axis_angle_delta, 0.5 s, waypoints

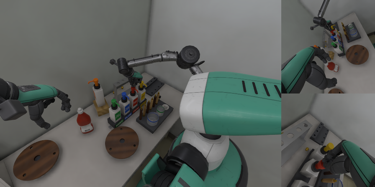R 543 -131 251, 0 0 -100, 3 -100 0, 0, tips 15 42 124, 24 50 126, 6 50 125, -9 40 61, -21 40 54. L 430 329 463, 0 0 -100, -35 94 0, 53, tips 16 -13 125, 24 -81 126, 7 -81 126, -10 -40 66, -21 -39 60. Base. Camera 97 348 800, 45 -57 -69, -74 -67 7

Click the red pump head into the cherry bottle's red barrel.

right position: 0.0 0.0 -0.7; rotation: -0.93 0.36 0.02 0.4; thumb: 0.1 0.3 -0.1; index: -0.1 -0.2 -0.1; middle: 0.0 -0.1 -0.1; ring: -0.1 0.1 0.1; little: -0.1 0.0 0.0
left position: 0.0 -0.1 0.0; gripper: 5.4; thumb: 0.0 0.0 0.0; index: 0.0 -0.1 0.0; middle: 0.0 0.0 0.0; ring: 0.0 0.0 0.0; little: -0.1 0.0 -0.1
base: 0.0 0.0 0.0
